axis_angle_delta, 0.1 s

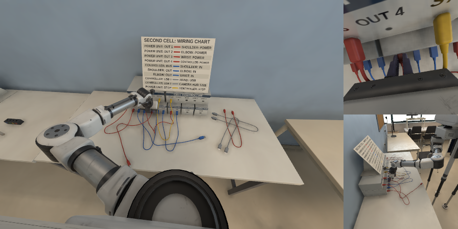R 788 198 40, 37 1 -93, 1 -100 0, 12. Base. Head 5 49. Camera 248 7 633, 66 6 -75, 9 -100 0

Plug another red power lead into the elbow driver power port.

position: -0.1 0.0 0.0; rotation: 0.05 -1.00 0.08 0.2; gripper: 2.3
base: 0.0 0.0 0.0
head: -0.1 0.0
